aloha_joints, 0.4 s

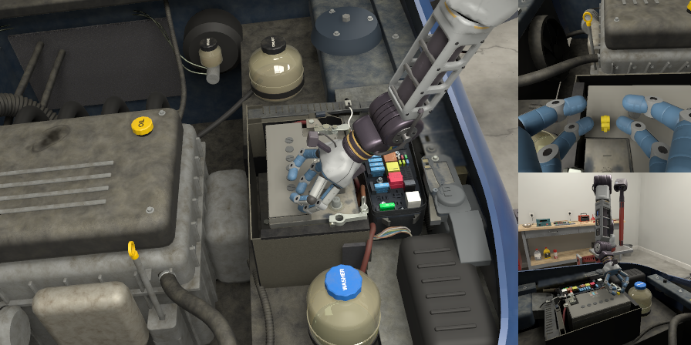R joints 28 41 117 135 30 -69, 906 -228 32, 74 0 -68, 0 -100 0, 38, tips 18 -27 131, 18 27 131, -18 22 146, -18 -22 146. Torso joints 388. Camera 923 535 889, 5 -70 -72, -99 4 -11
[0.487, 0.724, 2.036, 2.364, 0.517, -1.205, 0.30, 0.018, -0.027, 0.131, 0.018, 0.027, 0.131, -0.018, 0.022, 0.146, -0.018, -0.022, 0.146, 0.388]

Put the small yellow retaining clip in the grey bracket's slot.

[0.487, 0.735, 2.035, 2.378, 0.523, -1.218, 0.30, 0.018, -0.027, 0.131, 0.018, 0.028, 0.131, -0.018, 0.023, 0.147, -0.018, -0.023, 0.146, 0.388]
